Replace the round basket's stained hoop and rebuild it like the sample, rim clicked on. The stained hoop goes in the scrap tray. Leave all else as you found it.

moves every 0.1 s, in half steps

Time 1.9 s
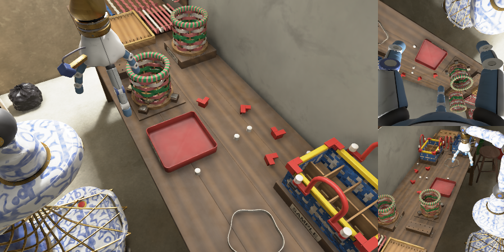C551 R450607363499600500450500586142t500418647i571541647m429541647e370549353

hold
B503499500
B511497499
B522494498
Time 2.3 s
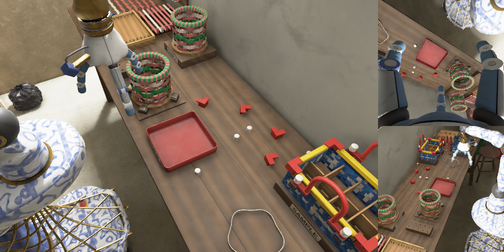C551 R453607363499600500450500586142t500418647i571541647m429541647e372549354

B531492497
B537491497
B539490497
B537490497
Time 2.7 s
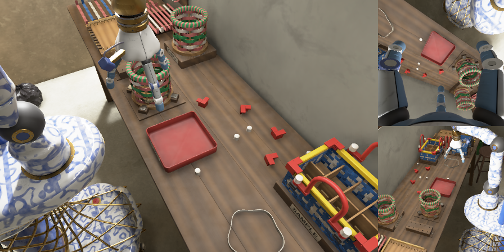C551 R470607367499600500451500587142t500418647i571541647m429541647e387549358

B533491497
B526494498
B516496499
hold
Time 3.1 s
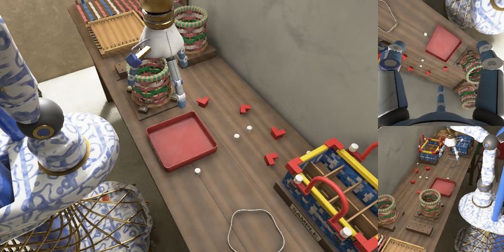C551 R480607369499600500451500587142t500418647i571541647m429541647e399549361

hold
hold
hold
hold
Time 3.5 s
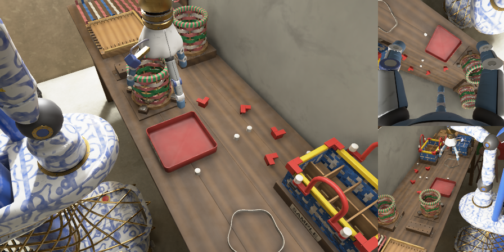C551 R480607369499600500451500587142t500418647i571541647m429541647e399549361

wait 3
Rt500497499i503502499m497502499
Rt500489494i510506494m490506494
Rt500480487i518510488m482510488
Rt500477483i521512484m479512484
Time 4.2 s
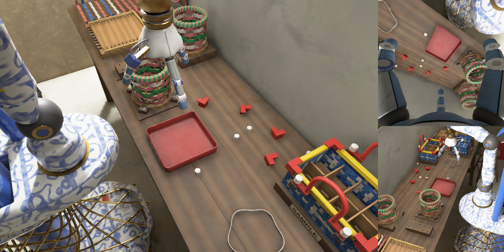C551 R480607369499600500451500587142t500404639i582547640m418547640e399549361

Rt500482485i517510486m483510486
Rt500491491
hold
hold
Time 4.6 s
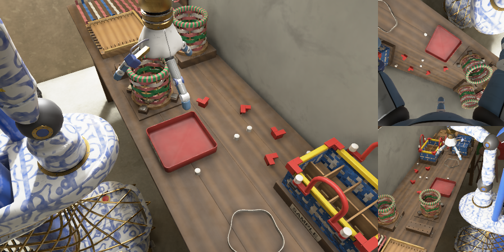C551 R480607369499600500451500587142t500392627i595555629m405555629e399549361

R492500521500508500500t500501501i499500500m501500500
R485500546500516500500t500507506i493496504m507496504
R476498572500522500500t500512510i489493508m511493508
R470500589500530500500t500503502i497498503m503498503
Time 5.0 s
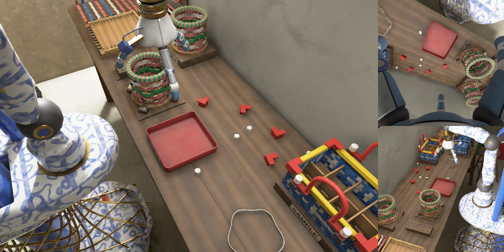C551 R476607381499600499464500593142t500400634i587550634m413550634e397548361

R465500599500534500500t500514508i482489511m518489511
R465500602503534500500t500502502i497498503m503498503
R466500603503534500500i498499501m502499501
R467500600501534501500t500498499i498499501m502499501
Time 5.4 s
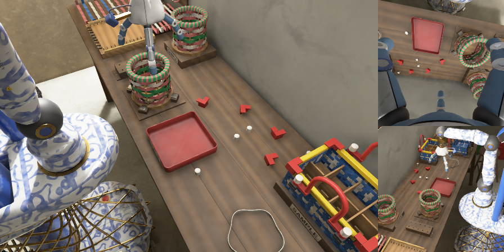C551 R468607403500600499489501599142t500403637i582547639m418547639e397548362

R467500600501534501500t500500501i502501499m498501499
R467504600503534500500t500501501
R468516599503532500500
R470530595503532500500i501501499m499501499
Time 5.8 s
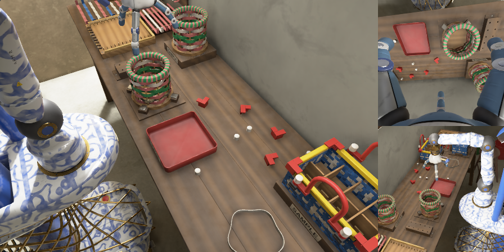C551 R460609425500600499515501599142t500404638i583548638m417548638e401549368

R473550586503530500500
R476568572503524500500
R485584552501516501500
R490592533501510501500
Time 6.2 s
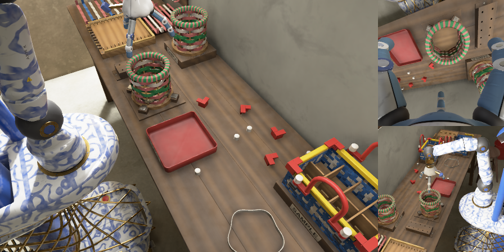C551 R455626439499600499531501595142t500404638i583548638m417548638e406550375

R495576515501506499500
R498552504
R500526500
hold
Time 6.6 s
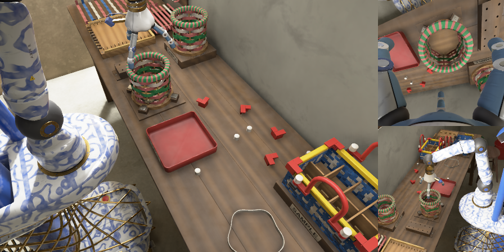C551 R455635440500600500533500595142t500404638i583548638m417548638e408551377

R500500500
hold
R500502500
R500516506
R499532511
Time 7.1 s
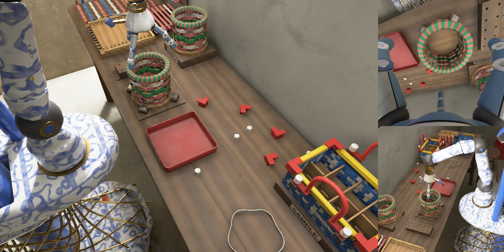C551 R455637441500600500533500595142t500404638i583548638m417548638e408551378

R499548514
R499558511
R498558507
R499552501
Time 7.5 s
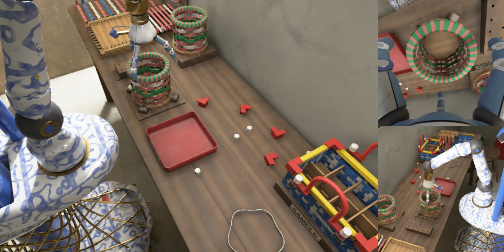C551 R455649443500600499533501595142t500404638i583548638m417548638e412553382

R500538500
R500524500
R500512500
hold
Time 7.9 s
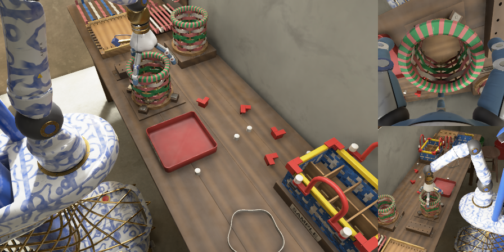C551 R454655443500600500533500595142t500404638i583548638m417548638e413553384

hold
Rt500503502i497498502m503498502
Rt500509506i492495506m508495506
Rt500512508i489494508m511494508
Rt500511507i490494507m510494507
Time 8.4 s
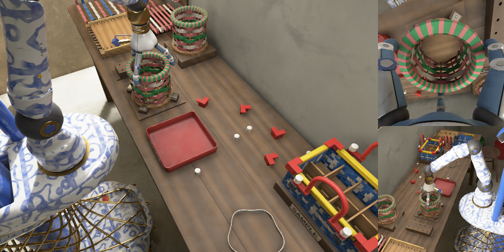C551 R455655443500600500533500595142t500411643i577545642m422545642e413553384

Rt500510503i490494504m499501499
Rt500504501i491495504m510494505
Rt500519505i470483508m532481509
Rt500534506i451471506m553469507
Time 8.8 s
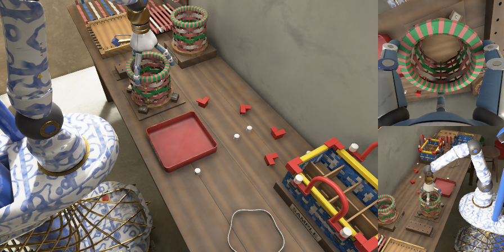C551 R455655443500600500532500595142t500415644i574543644m424544643e413553384

Rt500540506i445468504m557467505
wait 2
R499496499
R499488499m555466504
R500484500
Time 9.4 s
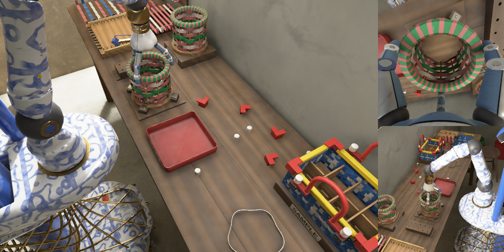C551 R455654443500600500532500595142t500416644i573543644m425544643e413553384

R500478500
R500478500
R500476500
R500468500
